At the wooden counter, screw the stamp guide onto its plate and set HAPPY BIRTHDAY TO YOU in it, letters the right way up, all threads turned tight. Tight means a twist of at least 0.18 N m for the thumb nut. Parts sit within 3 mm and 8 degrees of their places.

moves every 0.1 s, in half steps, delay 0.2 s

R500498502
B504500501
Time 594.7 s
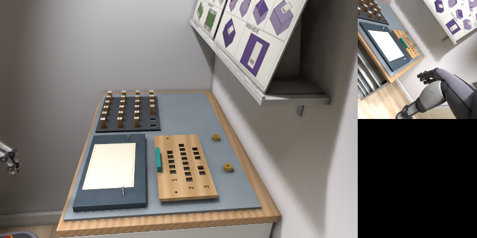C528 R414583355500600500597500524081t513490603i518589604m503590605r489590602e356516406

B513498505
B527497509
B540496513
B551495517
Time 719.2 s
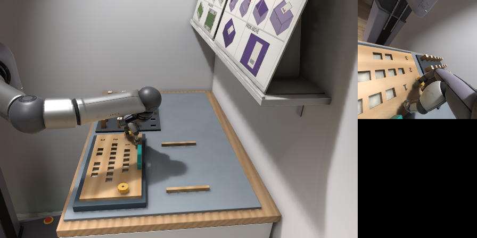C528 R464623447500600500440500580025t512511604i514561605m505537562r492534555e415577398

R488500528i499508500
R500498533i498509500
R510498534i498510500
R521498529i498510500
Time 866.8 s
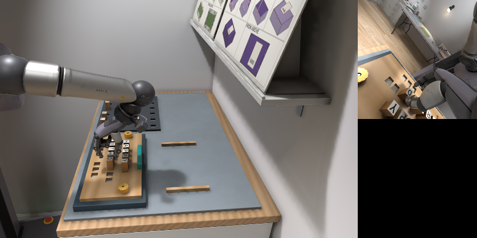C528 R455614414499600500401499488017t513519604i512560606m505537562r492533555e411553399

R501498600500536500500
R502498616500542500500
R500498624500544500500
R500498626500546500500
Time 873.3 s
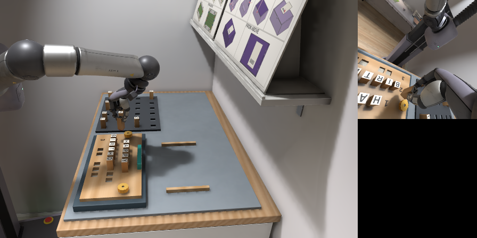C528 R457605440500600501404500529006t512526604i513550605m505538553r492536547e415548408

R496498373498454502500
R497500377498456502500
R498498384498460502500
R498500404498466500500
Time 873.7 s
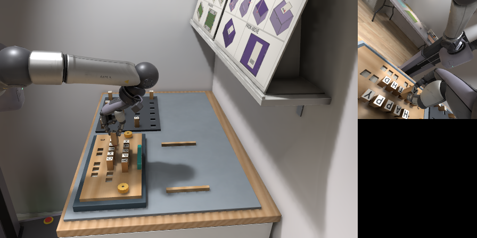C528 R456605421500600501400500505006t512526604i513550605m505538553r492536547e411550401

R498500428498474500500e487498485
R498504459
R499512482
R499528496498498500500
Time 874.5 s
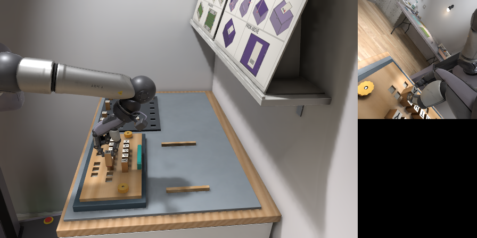C528 R456613406500600500401500488006t512526604i513550605m505538553r492536547e409553398

R498508502
hold
hold
hold
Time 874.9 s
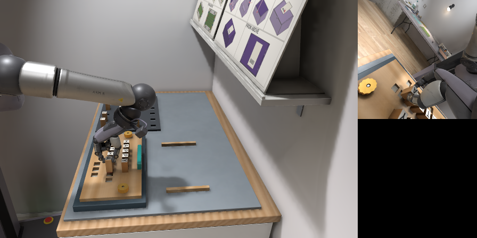C528 R456615406500600500401500488006t512526604i513550605m505538553r492536547e410553398

R498500502500498500500
R498506502500496500500
R498510502498496500500
R498512502
R498512502
R498512502
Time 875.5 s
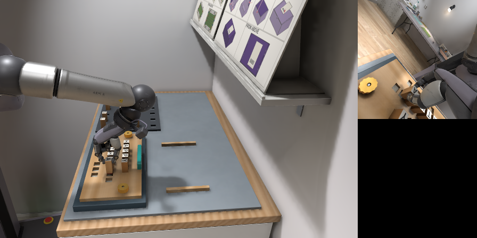C528 R456616406500600500401500486006t512526604i513550605m505538553r492536547e410554398

R498512502
R498512502
R498510502
hold
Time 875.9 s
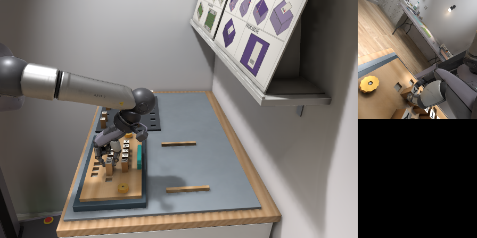C528 R456619407500600499401500486006t512526604i513550605m505538553r492536547e411554398

Rt502514495
hold
hold
Rt501507498i501493498
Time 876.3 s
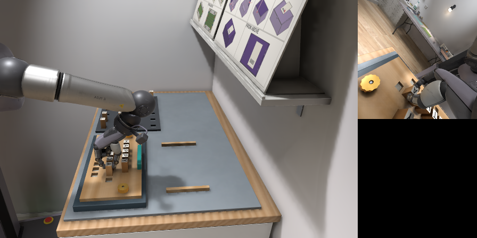C528 R456620407500600499401500486006t513526604i513550605m505538553r492536547e411555398

Rt500500501i500499500
Rt500499500i500501500
Rt500498500i500503500
Rt500497500i500504500
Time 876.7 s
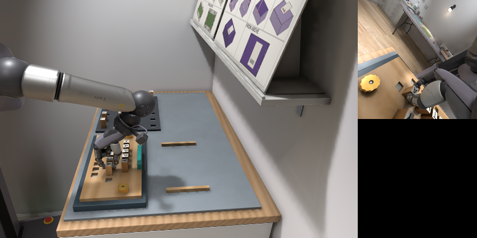C528 R456620407500600499401500486008t513524605i513551605m505538553r492536547e411555398

Rt500494500i500507500m500500502r500499502
Rt500496500m500499505r500499504
Rm500500505r500499505
Rm500500505r500499505
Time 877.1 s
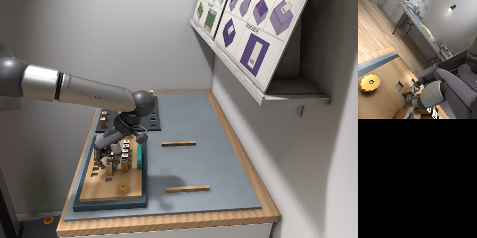C528 R456620406500600499401500486015t512520605i513557605m505538554r492535548e411555398

Rm500500504r500499504
Rm500500502
Rm500500502
R500490502r500500501
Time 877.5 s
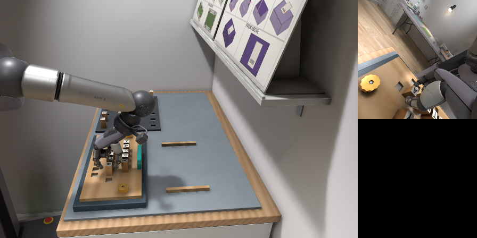C528 R456620407500600499401500486017t512519604i513559605m506537560r492534555e411555398

R500474502
R500464502m500499501
R497466504
R495476515
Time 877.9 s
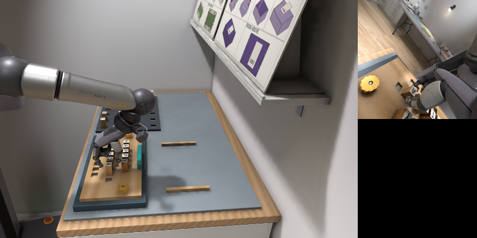C528 R456616407500600499401500486017t512519604i513559605m506537562r492534555e410554398

R493486535
R491494566
R489498598
R487498620
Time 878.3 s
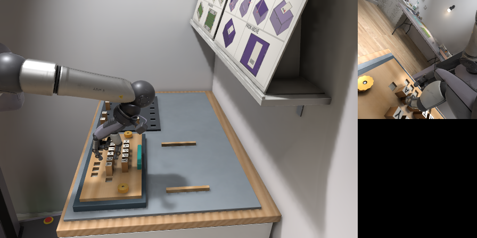C528 R455614413500600499401500486016t512519604i513559605m506536562r492534555e410552399

R485498631
R484498635e529488552
R484498637
R484498637
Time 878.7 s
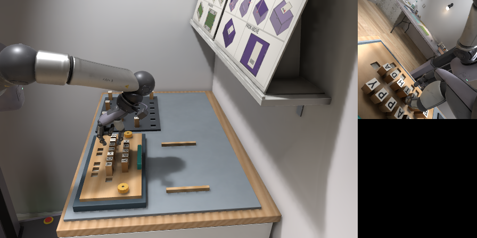C528 R453614435500600499401500486016t512519604i513559605m506536562r492534555e415548407

R484498637502502500500
R484498637
R484500637
R484500637
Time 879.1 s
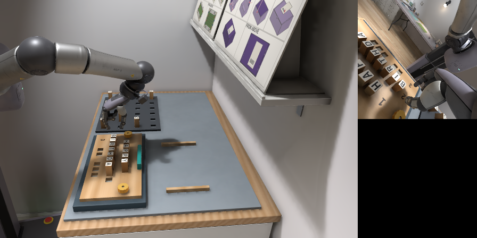C528 R451614459500600499401500487016t512519604i513559605m506536562r492534555e420547419

R484498637
R484498637
R484498635
R482500633
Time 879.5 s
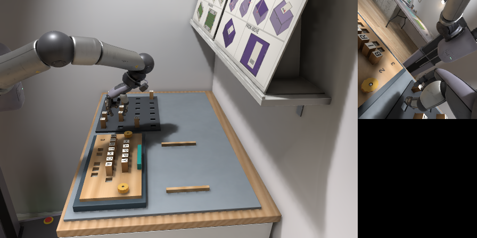C528 R448614482500600499401500487016t512519604i513559605m506536562r492534555e424547436

R483498629
R484500615
R489500590
R491502557
